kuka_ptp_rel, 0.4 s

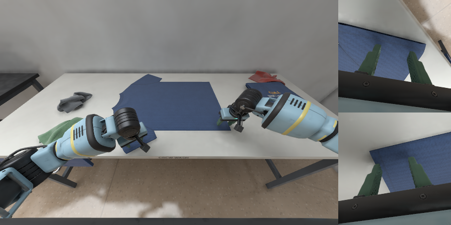R joints 96 50 -79 94 -113 75 -135, 582 -294 835, 26 2 -97, -1 100 1, 50. L joints 78 32 -64 114 46 -108 100, 472 161 833, 22 14 -97, -55 84 0, 50. Torso joints 409. Base. Head 0 46. Camera 193 0 1316, 70 0 -72, 0 -100 0

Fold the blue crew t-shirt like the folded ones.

R: PTP_REL {A1 -1.88, A2 -0.93, A3 -1.07, A4 -1.82, A5 -1.76, A6 -2.31, A7 -0.07}
L: PTP_REL {A1 0.24, A2 0.84, A3 -4.24, A4 -1.53, A5 -0.75, A6 4.35, A7 1.20}
